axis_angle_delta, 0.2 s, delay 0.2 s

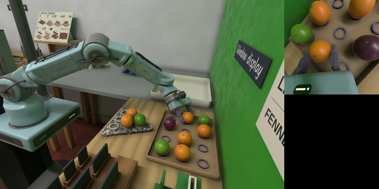R 765 175 29, 59 -48 -65, -64 -77 -1, 51. Base. Camera 773 -408 426, -29 85 -45, 94 33 2

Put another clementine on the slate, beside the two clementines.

position: -1.3 -0.6 3.5; rotation: 0.29 0.43 0.86 2.0; gripper: 5.0
base: 0.0 0.0 0.0
